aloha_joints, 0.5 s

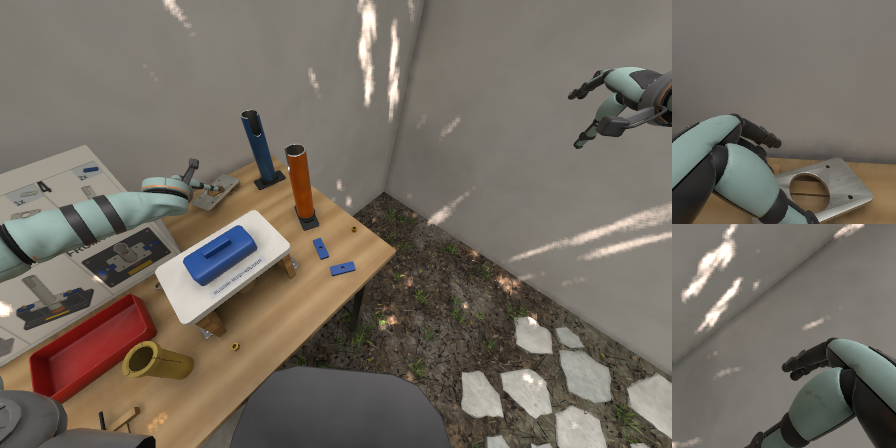R joints 42 65 3 115 70 -96 61, 559 -376 1146, 46 -12 -88, 88 -5 47, 79, tips 13 -7 104, 17 85 106, 3 85 105. L joints 46 77 -54 102 38 -69 168, 596 425 908, 68 -23 -70, -31 -95 0, 60, tips 13 10 103, 13 -89 104, 5 -36 62. Torso joints 236. Base. Head 5 45. Camera 143 7 1353, 61 6 -79, 8 -100 -1
[0.801, 1.347, -0.946, 1.775, 0.666, -1.205, 2.927, 0.75, 0.013, 0.010, 0.103, 0.013, -0.089, 0.104, 0.005, -0.036, 0.062, 0.727, 1.140, 0.047, 2.014, 1.222, -1.684, 1.067, 0.98, 0.013, -0.007, 0.104, 0.017, 0.085, 0.106, 0.003, 0.085, 0.105, 0.236, 0.000, 0.000, 0.000, 0.080, 0.780]

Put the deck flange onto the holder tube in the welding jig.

[0.701, 1.124, -0.787, 1.514, 0.518, -1.083, 2.746, 0.75, 0.013, 0.010, 0.104, 0.013, -0.088, 0.104, 0.005, -0.036, 0.062, 0.725, 1.140, 0.048, 2.016, 1.223, -1.684, 1.067, 0.99, 0.013, -0.007, 0.105, 0.017, 0.085, 0.106, 0.003, 0.085, 0.105, 0.236, 0.000, 0.000, 0.000, 0.078, 0.783]
